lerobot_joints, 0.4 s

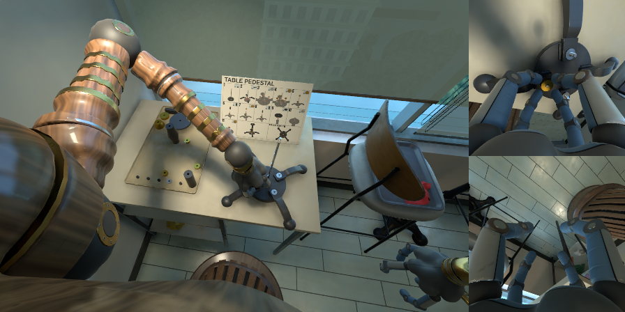R joints 107 89 -128 135 60 -65 -55, 304 -499 934, 0 0 -100, 0 100 0, 80, tips 0 -50 179, 50 0 179, 0 50 179, -50 0 179. L joints 32 93 -132 131 43 -51 -67, 472 52 934, 19 -22 -96, 98 -5 21, 34, tips 0 27 179, 27 0 179, 0 -27 179, -27 0 179. Torso joints 470. Base. Camera 101 19 1701, 52 17 -84, 31 -95 0
{"right_j1.pos": 107.0, "right_j2.pos": 88.6, "right_j3.pos": -128.2, "right_j4.pos": 134.6, "right_j5.pos": 60.1, "right_j6.pos": -64.9, "right_j7.pos": -55.1, "right_grip.pos": 41, "right_thumb_x.pos": 0.0, "right_thumb_y.pos": -49.7, "right_thumb_z.pos": 179.1, "right_index_x.pos": 49.5, "right_index_y.pos": 0.0, "right_index_z.pos": 179.1, "right_middle_x.pos": 0.0, "right_middle_y.pos": 49.5, "right_middle_z.pos": 179.1, "right_ring_x.pos": -49.5, "right_ring_y.pos": 0.0, "right_ring_z.pos": 179.1, "left_j1.pos": 31.8, "left_j2.pos": 92.7, "left_j3.pos": -131.6, "left_j4.pos": 131.2, "left_j5.pos": 42.9, "left_j6.pos": -50.6, "left_j7.pos": -66.6, "left_grip.pos": 17, "left_thumb_x.pos": 0.0, "left_thumb_y.pos": 26.7, "left_thumb_z.pos": 178.7, "left_index_x.pos": 26.8, "left_index_y.pos": 0.0, "left_index_z.pos": 178.6, "left_middle_x.pos": 0.2, "left_middle_y.pos": -26.8, "left_middle_z.pos": 178.7, "left_ring_x.pos": -27.0, "left_ring_y.pos": -0.2, "left_ring_z.pos": 178.9, "t1.pos": 469.8, "forward.pos": 0.0, "left.pos": 0.0, "turn_left.pos": 0.0}

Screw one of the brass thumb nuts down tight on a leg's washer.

{"right_j1.pos": 107.0, "right_j2.pos": 88.6, "right_j3.pos": -128.2, "right_j4.pos": 134.4, "right_j5.pos": 60.2, "right_j6.pos": -64.8, "right_j7.pos": -55.2, "right_grip.pos": 41, "right_thumb_x.pos": 0.0, "right_thumb_y.pos": -49.6, "right_thumb_z.pos": 179.2, "right_index_x.pos": 49.6, "right_index_y.pos": 0.0, "right_index_z.pos": 179.2, "right_middle_x.pos": 0.0, "right_middle_y.pos": 49.6, "right_middle_z.pos": 179.2, "right_ring_x.pos": -49.6, "right_ring_y.pos": 0.0, "right_ring_z.pos": 179.2, "left_j1.pos": 31.2, "left_j2.pos": 89.0, "left_j3.pos": -126.3, "left_j4.pos": 127.1, "left_j5.pos": 55.8, "left_j6.pos": -57.3, "left_j7.pos": -54.5, "left_grip.pos": 17, "left_thumb_x.pos": 0.0, "left_thumb_y.pos": 26.3, "left_thumb_z.pos": 178.7, "left_index_x.pos": 26.5, "left_index_y.pos": 0.1, "left_index_z.pos": 179.2, "left_middle_x.pos": 0.3, "left_middle_y.pos": -27.1, "left_middle_z.pos": 179.5, "left_ring_x.pos": -27.0, "left_ring_y.pos": -0.1, "left_ring_z.pos": 178.7, "t1.pos": 469.9, "forward.pos": -0.1, "left.pos": 0.1, "turn_left.pos": 0.0}
